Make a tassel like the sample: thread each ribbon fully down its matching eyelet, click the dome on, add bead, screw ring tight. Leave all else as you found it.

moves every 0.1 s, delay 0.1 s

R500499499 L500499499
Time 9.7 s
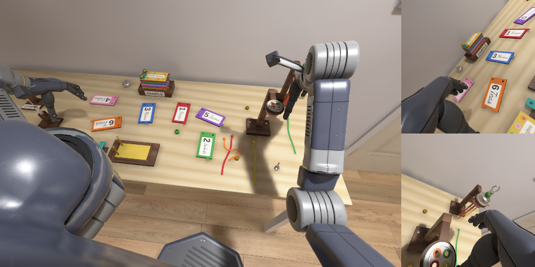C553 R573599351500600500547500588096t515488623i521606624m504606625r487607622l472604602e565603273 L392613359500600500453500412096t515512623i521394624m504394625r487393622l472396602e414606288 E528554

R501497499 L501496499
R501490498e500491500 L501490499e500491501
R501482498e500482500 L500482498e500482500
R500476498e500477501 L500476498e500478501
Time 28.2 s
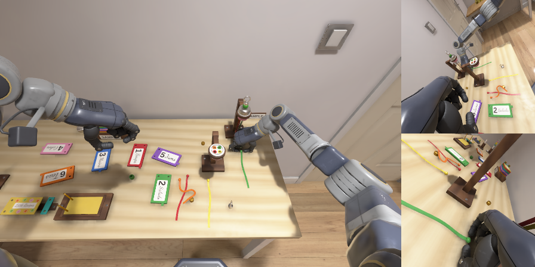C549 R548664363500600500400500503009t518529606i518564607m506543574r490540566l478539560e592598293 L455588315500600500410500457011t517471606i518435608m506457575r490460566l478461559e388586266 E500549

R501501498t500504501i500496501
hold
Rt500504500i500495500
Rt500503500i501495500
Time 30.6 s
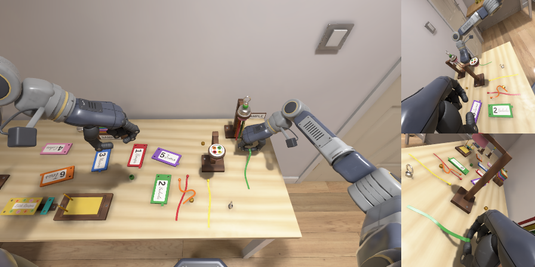C549 R554651356500600501400500503001t517535606i519556607m507545565r490541558l478541552e603595286 L455588315500600500410500457011t517471606i518435608m506457575r490460566l478461559e388586265 E500549

R506454494499499500500e513479501
R503451496e509478505
R501450498e507478506
R500449499e505477508
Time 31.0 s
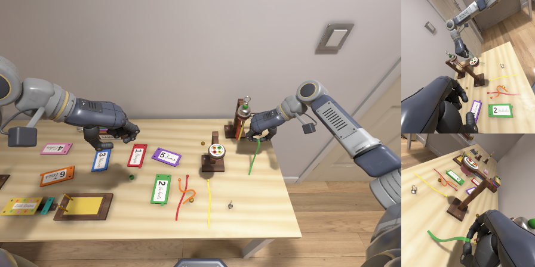C549 R557631353500600500400500503001t517535606i519556607m507545565r490541558l478541552e609587285 L455589315500600500410500457011t517471606i518435608m506457575r490460566l478461559e388586265 E500549

R500449499e503476509
R499449499500499500500e501474510
R499449499e500473510
R499450498500499500500e498473511
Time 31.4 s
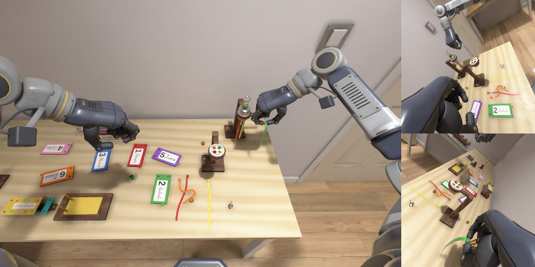C549 R557608353500600500400500502001t517535606i519556607m507545565r490541558l478541552e611576288 L455588315500600500410500457011t517471606i518435608m506457575r490460566l478461559e388586265 E500549

R497450497e497473510
R492452496e495474510
R486456494500499500500e493476510
R479462490e492478510
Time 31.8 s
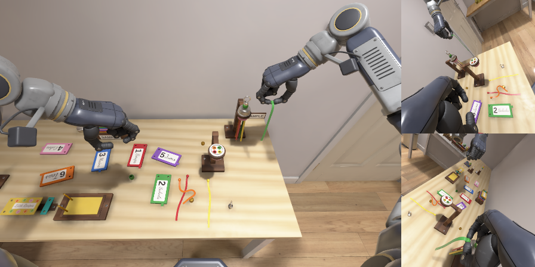C549 R555586353500600500400500501001t517535606i519556607m507545565r490541558l478541552e610565292 L455588315500600500410500457011t517471606i518435608m506457575r490460566l478461559e387586265 E500549

R471469487
R465476484500499500500
R460484482
R458491482e488494510
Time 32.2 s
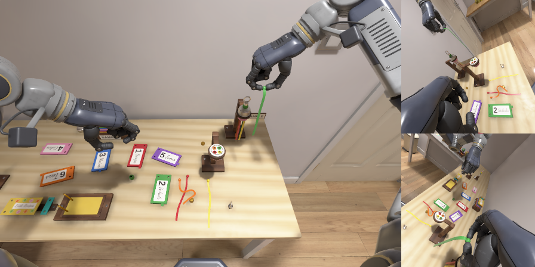C549 R542572347500600500400500500001t517535606i519556607m507545565r490541558l478541552e607557296 L455589315500600500410500457011t517471606i518435608m506457575r490460566l478461559e388586265 E500549

R460496482e489495509
R465498484e487497510
R471500487e489498508
R479500490
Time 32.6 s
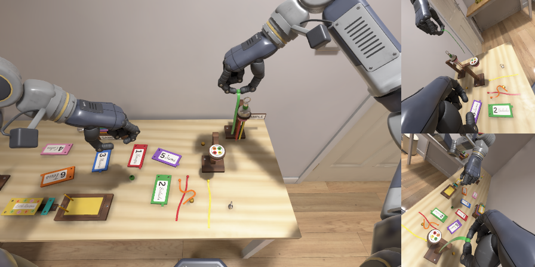C549 R525569340501600500400501499001t517535606i519556607m507545565r490541558l478541552e602555300 L455589315500600500410500457011t517471606i518435608m506457575r490460566l478461559e388587265 E500549

R488499493500499501500
R494500496
hold
hold
